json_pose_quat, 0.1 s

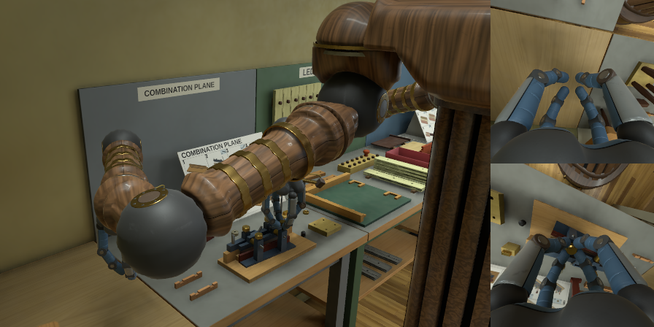R 452 76 118, -1 0 -100, 28 96 -1, 17, tips 0 -18 179, 17 0 178, 0 19 178, -20 0 178. L 399 573 169, 0 0 -100, -47 -88 0, 25, tips 0 22 179, 23 0 179, 0 -23 179, -22 0 179. Base. Camera -451 874 728, 76 -55 -33, -58 -81 1
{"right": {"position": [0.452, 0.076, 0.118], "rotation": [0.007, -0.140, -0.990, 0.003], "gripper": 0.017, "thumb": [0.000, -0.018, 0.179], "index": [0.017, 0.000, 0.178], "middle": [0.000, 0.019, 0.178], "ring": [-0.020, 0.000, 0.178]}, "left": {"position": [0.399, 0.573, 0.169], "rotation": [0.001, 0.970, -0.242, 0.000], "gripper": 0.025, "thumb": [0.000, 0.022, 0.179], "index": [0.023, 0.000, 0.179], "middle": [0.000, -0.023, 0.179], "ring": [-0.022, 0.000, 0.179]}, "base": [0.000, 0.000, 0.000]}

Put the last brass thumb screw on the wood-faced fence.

{"right": {"position": [0.452, 0.077, 0.114], "gripper": 0.002, "thumb": [0.000, -0.002, 0.170], "index": [-0.001, -0.002, 0.167], "middle": [0.000, -0.003, 0.166], "ring": [-0.001, -0.001, 0.168]}, "left": {"position": [0.398, 0.573, 0.169], "middle": [0.000, -0.022, 0.179]}}
